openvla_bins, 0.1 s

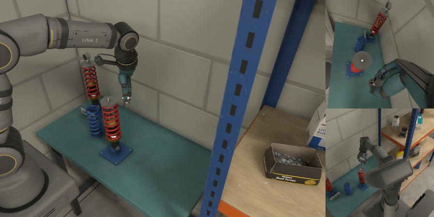R -123 -41 829, 1 97 25, -6 -25 97, 22, tips 13 20 104, 18 55 105, 3 55 105. Base. Camera 785, 1 -79 -62

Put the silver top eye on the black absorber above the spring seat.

115 121 128 128 128 129 25 128 128 128 128 128 128 128 128 128 128 128 128
